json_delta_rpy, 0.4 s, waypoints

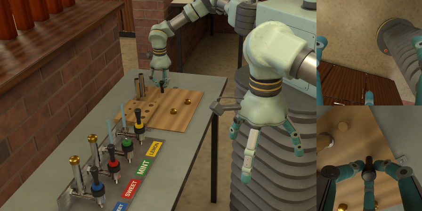R 120 -703 47, 0 0 -100, -94 34 0, 18, tips 0 -18 147, 14 8 148, -15 8 148. L 399 213 354, 0 0 -100, 0 -100 0, 142, tips 0 82 147, 71 -41 147, -71 -41 147. Base. Camera 862 665 849, -40 -76 -51, -87 50 -6

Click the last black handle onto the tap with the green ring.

{"right": {"position": {"x": 0.4, "y": 0.8, "z": 21.0}, "grip": 0.01, "thumb": {"thumb_x": 0.0, "thumb_y": 5.0, "thumb_z": -3.0}, "index": {"index_x": -8.0, "index_y": -5.0, "index_z": -5.0}, "middle": {"middle_x": 7.0, "middle_y": -4.0, "middle_z": -5.0}}, "left": {"position": {"x": 0.1, "y": -0.1, "z": 0.0}}, "base": {"forward": 0.1, "left": 0.1, "turn_left": 0.0}}
